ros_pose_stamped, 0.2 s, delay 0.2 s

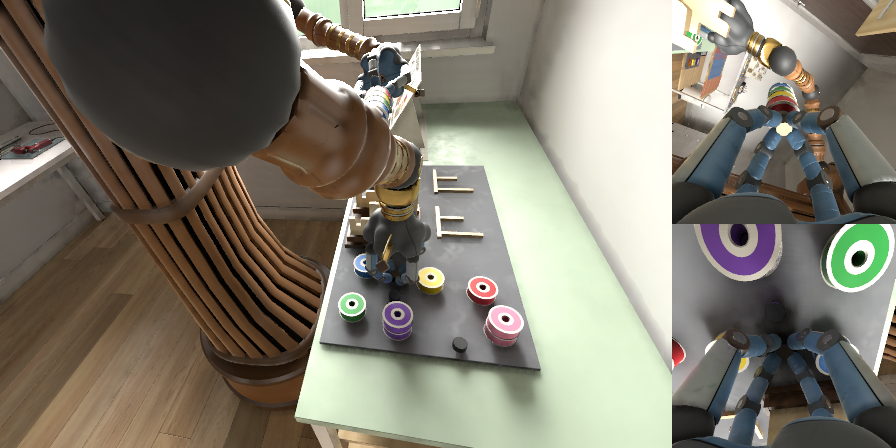R 481 -219 29, 0 0 -100, -53 85 0, 20, tips 0 -19 178, 20 0 179, 0 20 179, -19 0 178. L 441 35 337, -5 -100 2, 96 -4 26, 16, tips 0 18 178, 17 0 178, 0 -18 178, -18 0 178. Base. Camera 470 -690 602, -17 73 -66, 99 13 -11
right_pose: {position: {x: 0.4810, y: -0.2193, z: 0.0289}, orientation: {x: -0.275, y: 0.961, z: 0.001, w: 0.001}}
right_gripper: {position: 0.0197}
right_thumb: {thumb_x: 0.0000, thumb_y: -0.0191, thumb_z: 0.1782}
right_index: {index_x: 0.0199, index_y: -0.0001, index_z: 0.1785}
right_middle: {middle_x: 0.0003, middle_y: 0.0201, middle_z: 0.1787}
right_ring: {ring_x: -0.0194, ring_y: 0.0003, ring_z: 0.1784}
left_pose: {position: {x: 0.4412, y: 0.0349, z: 0.3373}, orientation: {x: 0.565, y: 0.411, z: -0.449, w: 0.557}}
left_gripper: {position: 0.0159}
left_thumb: {thumb_x: 0.0000, thumb_y: 0.0178, thumb_z: 0.1781}
left_index: {index_x: 0.0175, index_y: 0.0000, index_z: 0.1779}
left_middle: {middle_x: 0.0000, middle_y: -0.0177, middle_z: 0.1783}
left_ring: {ring_x: -0.0179, ring_y: -0.0001, ring_z: 0.1783}
base: {forward: 0.0000, left: 0.0000, turn_left: 0.000}

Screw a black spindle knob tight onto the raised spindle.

right_pose: {position: {x: 0.4782, y: -0.2170, z: 0.1030}, orientation: {x: -0.281, y: 0.958, z: 0.046, w: 0.024}}
right_gripper: {position: 0.0047}
right_thumb: {thumb_x: 0.0000, thumb_y: -0.0076, thumb_z: 0.1719}
right_index: {index_x: 0.0022, index_y: -0.0001, index_z: 0.1686}
right_middle: {middle_x: -0.0005, middle_y: 0.0024, middle_z: 0.1688}
right_ring: {ring_x: -0.0032, ring_y: 0.0003, ring_z: 0.1690}
left_pose: {position: {x: 0.4413, y: 0.0350, z: 0.3376}, orientation: {x: 0.564, y: 0.410, z: -0.450, w: 0.558}}
left_gripper: {position: 0.0013}
left_thumb: {thumb_x: 0.0010, thumb_y: 0.0039, thumb_z: 0.1701}
left_index: {index_x: -0.0061, index_y: -0.0005, index_z: 0.1634}
left_middle: {middle_x: 0.0010, middle_y: 0.0043, middle_z: 0.1653}
left_ring: {ring_x: 0.0051, ring_y: -0.0021, ring_z: 0.1643}
base: {forward: 0.0000, left: -0.0002, turn_left: 0.000}
